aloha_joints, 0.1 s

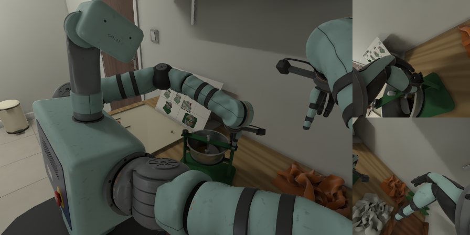R joints 80 99 -31 112 130 -109 74, 441 -347 397, 0 0 -100, 100 0 0, 81, tips 13 -10 103, 18 89 104, 3 89 105. L joints 115 5 -87 70 116 -120 162, 488 -127 176, 1 0 -100, -83 -56 0, 33, tips 13 -16 104, 17 -62 105, 4 -62 105. Torso joints 231. Base. Camera -69 -441 629, 57 65 -50, 75 -66 0
[2.009, 0.094, -1.519, 1.216, 2.028, -2.091, 2.821, 0.41, 0.013, -0.016, 0.104, 0.017, -0.062, 0.105, 0.004, -0.062, 0.105, 1.403, 1.721, -0.550, 1.947, 2.276, -1.909, 1.291, 1.00, 0.013, -0.010, 0.103, 0.018, 0.089, 0.104, 0.003, 0.089, 0.105, 0.231, 0.000, 0.000, 0.000]

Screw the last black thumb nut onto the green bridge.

[2.008, 0.094, -1.519, 1.217, 2.028, -2.091, 2.820, 0.32, 0.013, -0.020, 0.104, 0.017, -0.058, 0.105, 0.004, -0.057, 0.105, 1.403, 1.721, -0.550, 1.947, 2.276, -1.909, 1.291, 1.00, 0.013, -0.010, 0.103, 0.018, 0.089, 0.104, 0.003, 0.089, 0.105, 0.231, 0.000, 0.000, 0.000]
